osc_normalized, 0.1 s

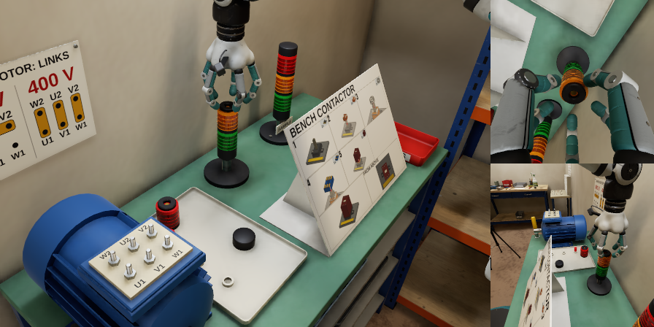R 776 -14 228, 0 0 -100, 89 -45 0, 62, tips 0 -39 146, 37 -12 147, 23 32 146, -23 31 147, -37 -12 147. Camera 191 695 737, 48 -64 -61, -78 -62 4

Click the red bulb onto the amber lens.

[-0.014, 0.080, 0.025, 0.000, -0.001, 0.082, 0.21, 0.000, 0.000, 0.000, 0.000, 0.000, 0.000, 0.000, 0.000, 0.000, 0.000, 0.000, 0.000, 0.000, 0.000, 0.000]
